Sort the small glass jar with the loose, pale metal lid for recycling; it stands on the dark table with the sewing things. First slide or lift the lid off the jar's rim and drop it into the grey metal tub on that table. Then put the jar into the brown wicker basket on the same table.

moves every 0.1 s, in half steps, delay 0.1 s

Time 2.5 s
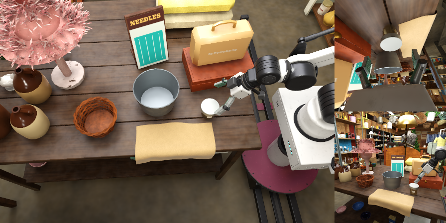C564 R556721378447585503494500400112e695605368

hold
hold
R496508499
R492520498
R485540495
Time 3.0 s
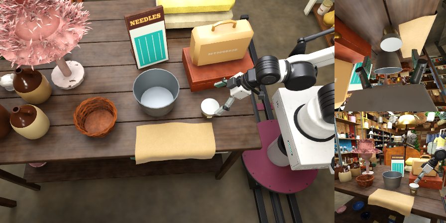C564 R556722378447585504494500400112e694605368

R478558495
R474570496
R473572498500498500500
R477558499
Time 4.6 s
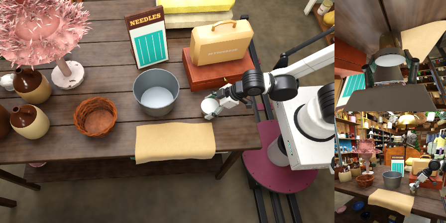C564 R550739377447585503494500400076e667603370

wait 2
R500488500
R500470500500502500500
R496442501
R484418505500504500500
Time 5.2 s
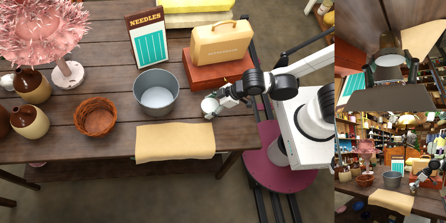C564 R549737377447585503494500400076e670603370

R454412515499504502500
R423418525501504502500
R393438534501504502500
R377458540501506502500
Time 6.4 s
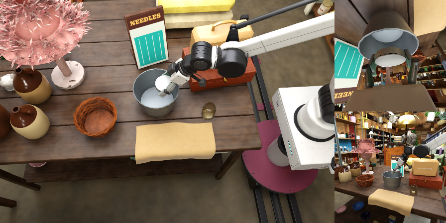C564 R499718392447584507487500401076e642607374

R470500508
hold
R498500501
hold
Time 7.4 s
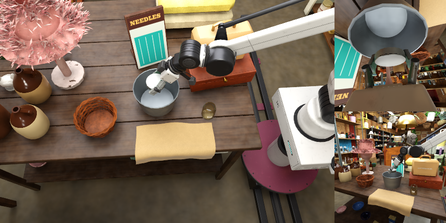C564 R492719394446584507487500401076e635609375

R502582501
R502592499
R502592499
R502582499
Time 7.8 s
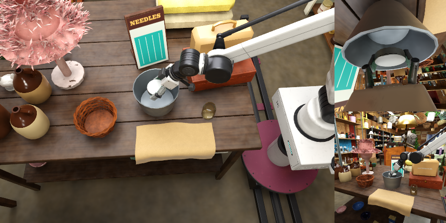C564 R492732394445584507487500401076e628612376

R502562501
R500542500
R500522500
R500510500500500500518
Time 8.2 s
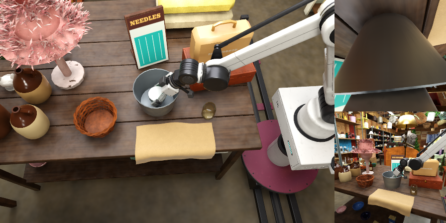C564 R492744394446584507487500401076e621616377

hold
hold
hold
hold
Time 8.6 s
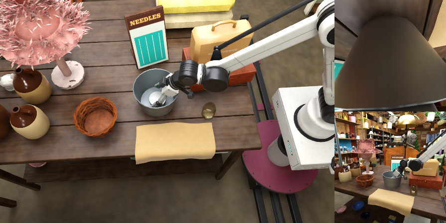C564 R492745394446584507487500401094e620617377

hold
R500488500
R500474500
R500448500
R502424499500498500500
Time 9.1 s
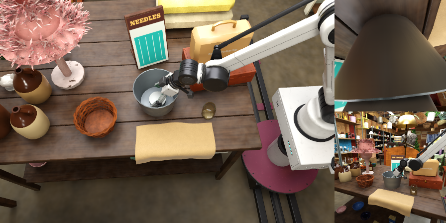C564 R492743394446584507487500401095e621616377

R507398498501496502500
R518386495
R546396487501496504500
R576418477501496504500
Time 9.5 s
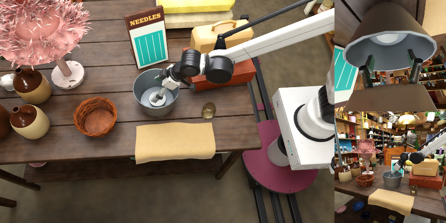C564 R494728394445583507488500401095e632611376

R601452470501496504500
R615480466501496504500
R622502464499496502500
R626514463499496502500
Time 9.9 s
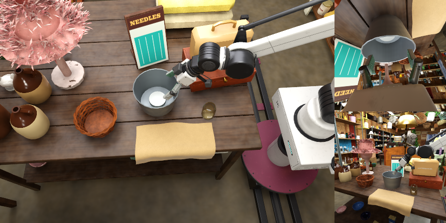C564 R509717390443582506490500400094e652605373

R624522463499496502500
R622526464499496502500
R622530464
R619534465500498500500
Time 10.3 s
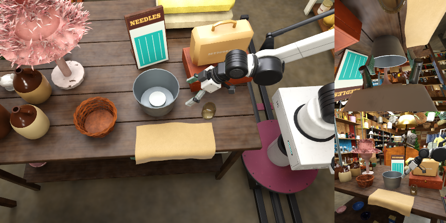C564 R531720384442581504493500400094e670603370

R611534467500498500500
R596532473
R573526480
R548518485
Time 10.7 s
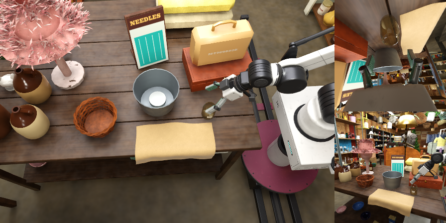C564 R550725378441581504494500400094e686603369

R526510491
hold
hold
hold
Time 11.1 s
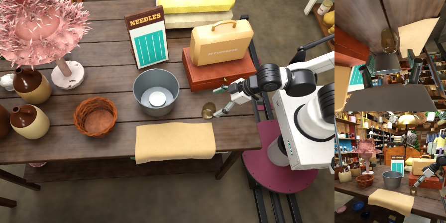C564 R557728376441581504494500400094e690604369

R496508501
R491518501
R483538501
R477554501
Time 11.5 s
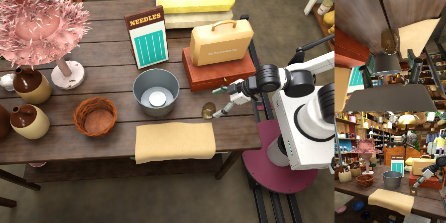C564 R556730376441581503494500400094e688604369

R472564502
R472566502
R477554501
R483538501
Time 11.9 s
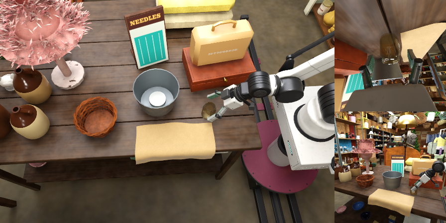C564 R551740377441581503494500400095e670603370

R492520500
hold
R500502500
R500500500500500500460
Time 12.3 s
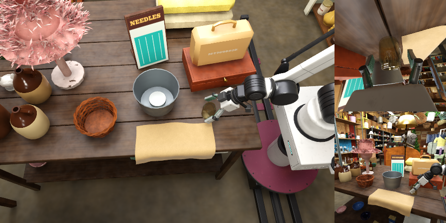C564 R550744377441581503494500400095e661603370

R500500500500500500460
R500500500500500500460
R500500500500500500460
R500500500500500500461
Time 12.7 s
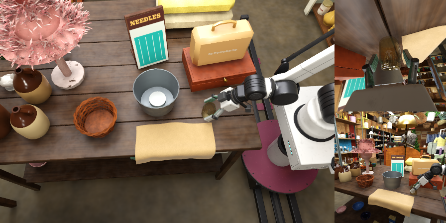C564 R550744377441581503494500400068e661603370

hold
hold
hold
hold
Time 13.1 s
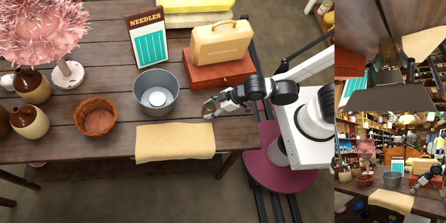C564 R550744377441581503494500400052e661603370

hold
R500488500
R500472500
R496446499500498500500
R487424494
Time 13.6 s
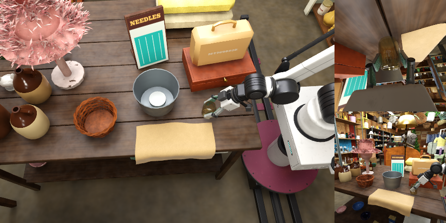C564 R550741377442581503494500400052e663603370

R458420479
R428430463499498502500
R398450450
R388464443499496502500
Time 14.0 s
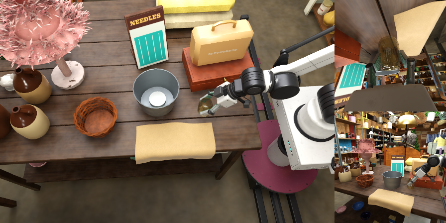C564 R541729373442581503495500400052e674603370

R383474439
R382478441
R379480444500498500500
R377482450500496500500
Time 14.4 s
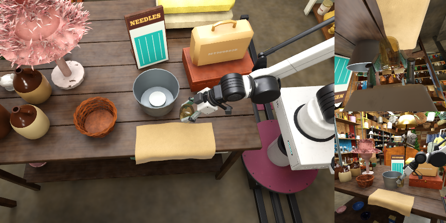C564 R521724362442581502497500400052e660603369

R374482460
R372484467
R371486477499498502500
R368488487
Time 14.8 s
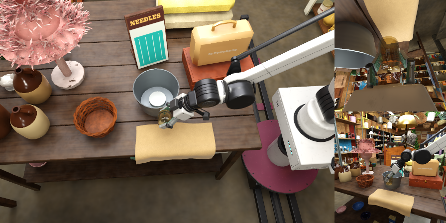C564 R499721355442581501498500400052e643607366

R367490497499496502500
R367490505
R368492514
R370494521501498502500
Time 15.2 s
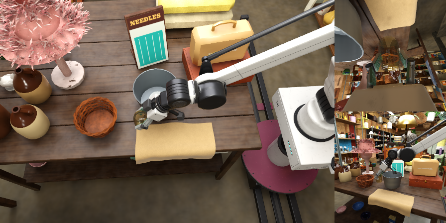C564 R476720354442581500500500400052e626613365

R370496529
R371496534499498502500
R371498540499498502500
R375498541
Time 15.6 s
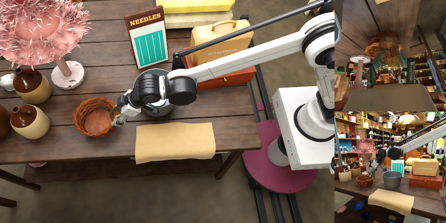C564 R453719358442581500501500400052e609623365

R383500540
R397498535
R424498529
R448498520
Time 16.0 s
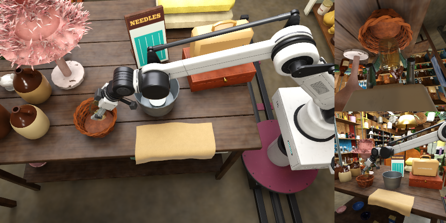C564 R433719364442581499501500400052e594635367

R474498511
hold
hold
hold
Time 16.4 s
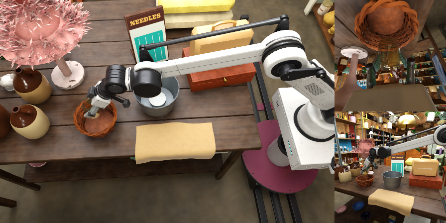C564 R428719366441581499501500400052e589641368

hold
R500506500
R500516500
R500534500
R500552500
R500572500
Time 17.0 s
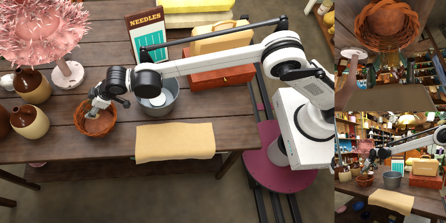C564 R428722366441581499501500400052e589641368

R500584500
R502582501
R502572499
R502552499
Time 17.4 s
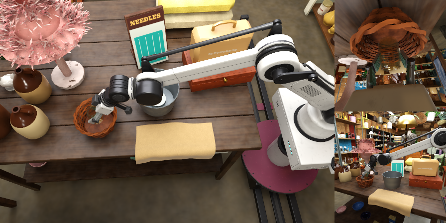C564 R428735366441581499501500400052e585645368

R501534498
R500516500
R500508500500500500528
hold
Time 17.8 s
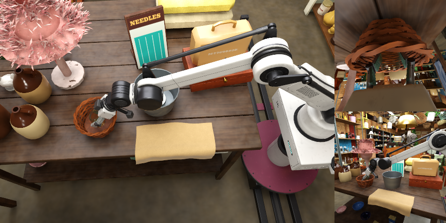C564 R428743366441581499501500400052e583648368

hold
hold
hold
hold
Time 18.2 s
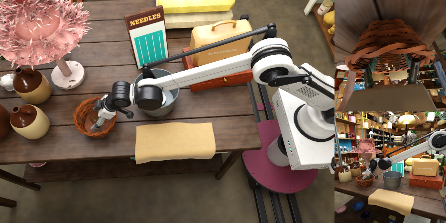C564 R428743366441581499501500400080e583648368

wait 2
R500490500
R500478500
R502456501
R506434500
R518412501
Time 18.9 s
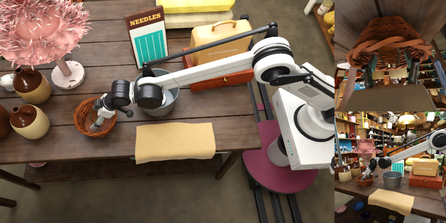C564 R429739366441581499501500400080e584647368

R534398500
R552398501
R567406500
R571420501
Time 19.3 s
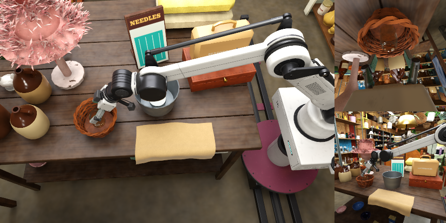C564 R433723366441581499501500400080e592638368

R567436500
R550454501
R534470500
R517486499
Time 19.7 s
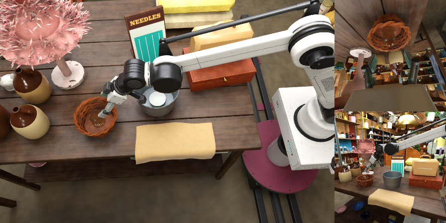C564 R445711366441581499501500400080e604627369

hold
hold
R500500500
hold
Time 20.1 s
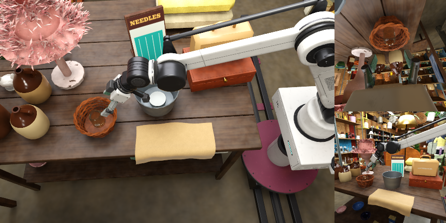C564 R447709366441581499501500400080e606625369

hold
hold
hold
hold
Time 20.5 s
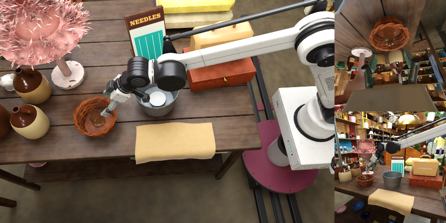C564 R447709366441581499501500400080e606625369

hold
hold
hold
hold
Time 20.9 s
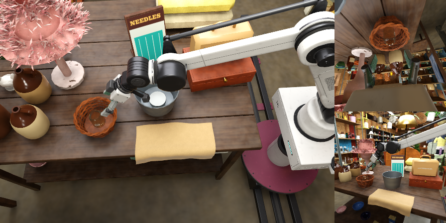C564 R447709366441581499501500400080e606625369

done
